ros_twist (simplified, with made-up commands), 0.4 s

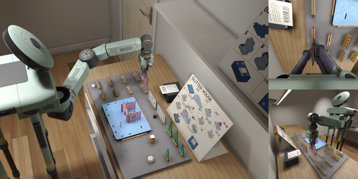R 805 200 167, 0 0 -100, -100 1 0, 3. Base. Camera 173 -1180 1405, 28 69 -67, 93 -36 2

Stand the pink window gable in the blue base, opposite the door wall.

twist: {linear: {x: -0.067, y: -0.104, z: 0.101}, angular: {x: 0.00, y: 0.00, z: 0.00}}
gripper: {position: 0.000}
cmd_vel: {linear: {x: 0.000, y: 0.000}, angular: {z: 0.000}}
